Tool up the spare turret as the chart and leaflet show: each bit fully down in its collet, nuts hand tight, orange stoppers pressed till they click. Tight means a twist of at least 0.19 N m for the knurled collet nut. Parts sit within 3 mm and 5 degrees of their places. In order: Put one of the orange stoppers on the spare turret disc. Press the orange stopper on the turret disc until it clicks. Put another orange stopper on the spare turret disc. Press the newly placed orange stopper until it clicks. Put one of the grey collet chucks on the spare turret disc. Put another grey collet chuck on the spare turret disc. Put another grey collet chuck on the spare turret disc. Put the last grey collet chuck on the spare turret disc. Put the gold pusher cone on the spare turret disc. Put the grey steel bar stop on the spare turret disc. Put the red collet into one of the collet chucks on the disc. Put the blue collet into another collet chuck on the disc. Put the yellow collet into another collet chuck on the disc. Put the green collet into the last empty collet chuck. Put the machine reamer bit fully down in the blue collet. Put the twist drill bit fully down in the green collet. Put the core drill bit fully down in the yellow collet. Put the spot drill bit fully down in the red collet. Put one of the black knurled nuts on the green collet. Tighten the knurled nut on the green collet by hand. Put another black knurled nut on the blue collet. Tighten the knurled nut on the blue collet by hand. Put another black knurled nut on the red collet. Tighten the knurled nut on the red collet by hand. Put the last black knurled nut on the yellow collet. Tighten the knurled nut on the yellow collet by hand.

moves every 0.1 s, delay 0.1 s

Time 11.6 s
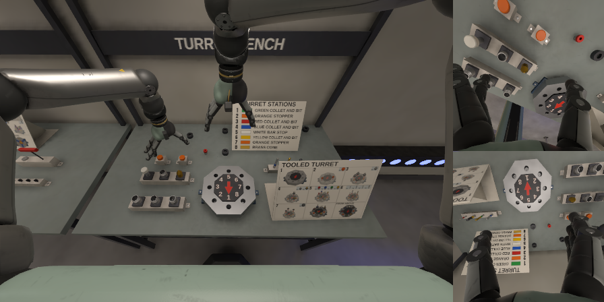C550 R503579348500600499400500499126t500425645i523574647m500574647r477574647e563494303 L436628365501600500587499550126t500576645i523397629m500426647r477397629e398531306 E500550

hold
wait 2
L502498497
hold
hold
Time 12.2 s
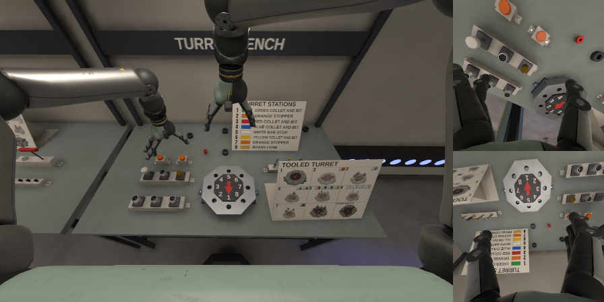C550 R503579348500600499400500499126t500425645i523574647m500574647r477574647e563494303 L436628365500600500587500550126t500576645i523397629m500426647r477397629e398530306 E500550

hold
R516503490 L501504502t500497500m500503500
R532506480 L501508504t500493500m500507500
R544507474 L503510505t500491500m500509500
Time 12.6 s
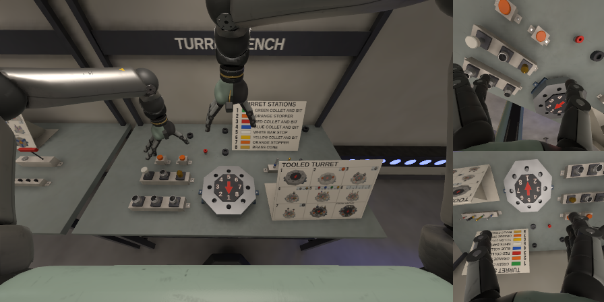C550 R508580345500600499400500499126t500425645i523574647m500574647r477574647e572494302 L436630366501600500586500550126t500574645i523397629m500428647r477397629e400532307 E500550

R549507471e549501488 L503509505t500490500m500510500
R549508471e547502485 L501509505t500491500m500510500
R547509471e546506484 L500509505t500492500m500510500
R546509471e545508481 L500511506t500494500m500511500
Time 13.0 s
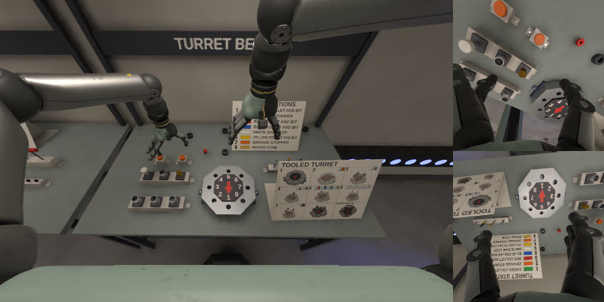C550 R527584334500600500400500499126t500425645i523574647m500574647r477574647e593495295 L436634369500600500587500550103t500562646i523397629m500441647r477397629e401534309 E500550

R547509471e544509478 L500513507t500494500m500511500
R547509471 L500513507t500494499m500511500
R547510471 L501513506t500493499m500511500
R546512472 L501513506t500492499m500511500
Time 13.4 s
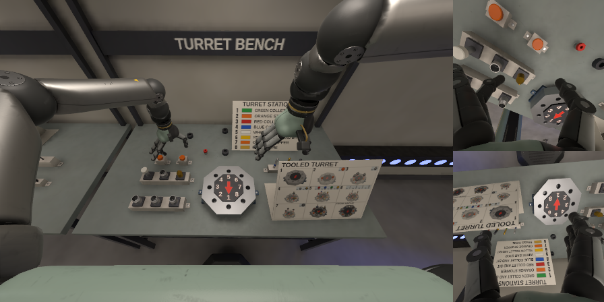C550 R548588322500600500400500499126t500425645i523574647m500574647r477574647e614501284 L436640372500600500587500550083t500555645i523397629m500454647r477397629e405538312 E500550

R544515474 L500513507t500491500m500512500
R535518478e527519479 L500514507t500491500m500505500
R523520485 L500513507t500491500m500505500
R511513492 L499514507t500491500m500504500
